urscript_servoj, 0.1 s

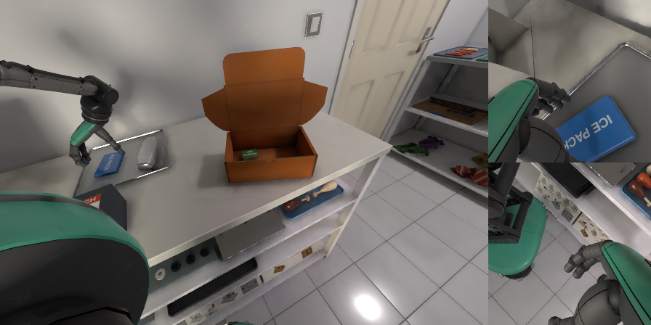R joints 55 78 -47 117 102 -91 -32, 348 -293 895, -36 -30 -88, 20 90 -39, 60, tips 15 9 124, 24 85 125, 6 85 125, -9 41 66, -22 39 59. L joints 5 123 -34 83 98 -80 122, 282 708 948, 0 -1 -100, 74 -67 0, 90, tips 15 6 125, 21 -100 125, 4 -99 126, -13 -100 122, -27 -98 105. Torso joints 216. Base. Head 32 33. Camera 145 46 1274, 62 44 -65, 52 -85 -8
servoj([0.9628, 1.3571, -0.8263, 2.0460, 1.7886, -1.5849, -0.5638]) # right
rq_move(95) # right
set_thumb([0.015, 0.009, 0.124]) # right
set_index([0.024, 0.085, 0.125]) # right
set_middle([0.006, 0.085, 0.125]) # right
set_ring([-0.009, 0.041, 0.066]) # right
set_little([-0.022, 0.039, 0.059]) # right
servoj([0.0863, 2.1514, -0.5896, 1.4573, 1.7186, -1.4009, 2.1366]) # left
rq_move(16) # left
set_thumb([0.015, 0.006, 0.125]) # left
set_index([0.021, -0.100, 0.125]) # left
set_middle([0.004, -0.099, 0.126]) # left
set_ring([-0.013, -0.100, 0.122]) # left
set_little([-0.027, -0.098, 0.105]) # left
set_torso([0.216])
set_base([0.000, 0.000, 0.0000])
set_head([0.5502, 0.5787])

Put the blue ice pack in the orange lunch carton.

servoj([0.9620, 1.3596, -0.8259, 2.0469, 1.7900, -1.5836, -0.5653]) # right
set_thumb([0.015, 0.010, 0.124]) # right
set_index([0.023, 0.085, 0.125]) # right
set_middle([0.006, 0.085, 0.126]) # right
set_little([-0.021, 0.039, 0.059]) # right
servoj([0.0564, 2.1135, -0.5817, 1.4601, 1.6905, -1.3743, 2.1727]) # left
rq_move(17) # left
set_thumb([0.015, 0.005, 0.125]) # left
set_middle([0.004, -0.099, 0.125]) # left
set_little([-0.028, -0.100, 0.105]) # left
set_base([0.000, 0.000, 0.0001])
set_head([0.5476, 0.5815])
